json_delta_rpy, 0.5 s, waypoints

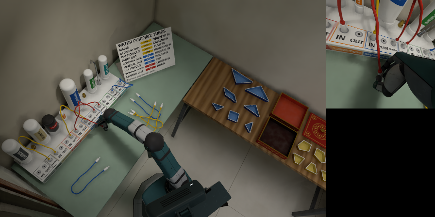R 617 177 36, -34 18 -92, 93 -11 -36, 0, tips 19 33 107, 19 57 108, 6 32 89. Base. Camera -12 351 1580, 32 -33 -89, -56 -82 11

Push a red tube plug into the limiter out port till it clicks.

{"arm": {"position": {"x": -0.3, "y": 15.7, "z": 41.5}, "rotation": {"roll": 7.2, "pitch": -9.8, "yaw": -7.8}, "thumb": {"thumb_x": 0.4, "thumb_y": 15.9, "thumb_z": -10.4}, "index": {"index_x": 3.2, "index_y": -15.1, "index_z": -9.8}, "middle": {"middle_x": -1.1, "middle_y": 4.2, "middle_z": 6.8}}, "base": {"forward": -0.1, "left": 0.0, "turn_left": 0.0}}
